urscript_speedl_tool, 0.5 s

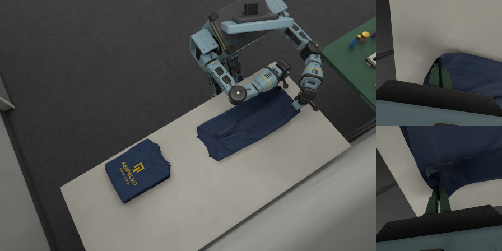R 484 1504 848, 5 100 4, -86 7 -50, 7. L 596 1509 676, 3 100 3, -85 4 -52, 3. Base. Camera 1623, -5 93 36, 100 5 0

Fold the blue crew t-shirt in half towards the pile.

speedl(in_tool([-0.002, 0.042, -0.101, 0.14, 0.00, 0.00]), a=5) # right
rq_move(236) # right
speedl(in_tool([0.000, 0.043, -0.099, 0.15, 0.01, 0.00]), a=5) # left
rq_move(253) # left
set_base([0.000, 0.000, 0.000])
